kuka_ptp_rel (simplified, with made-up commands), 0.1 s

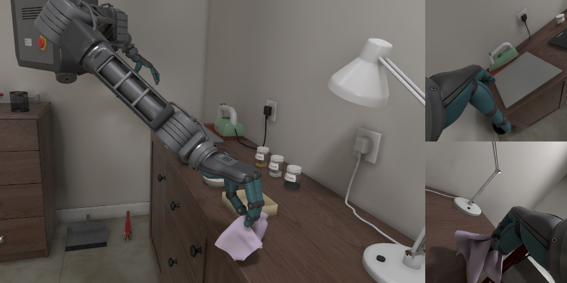R joints 90 146 -128 81 -21 -16 127, -102 -896 897, 5 -41 -91, 9 -90 42, 0, tips 14 34 123, 21 46 124, 3 44 124, -12 47 122. L joints 42 36 -43 128 47 -88 27, 454 71 1046, 0 -1 -100, -80 60 -1, 96, tips 15 12 123, 21 -106 124, 4 -106 125, -13 -107 122. Torso joints 386. Base. Camera -595 -1154 1189, 77 58 -26, 61 -79 7

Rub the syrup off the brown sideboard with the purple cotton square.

R: PTP_REL {A1 3.33, A2 -0.54, A3 -1.64, A4 -1.65, A5 -1.10, A6 -0.49, A7 -0.66}
L: PTP_REL {A1 -0.06, A2 0.02, A3 -0.02, A4 0.06, A5 -0.03, A6 0.01, A7 0.04}
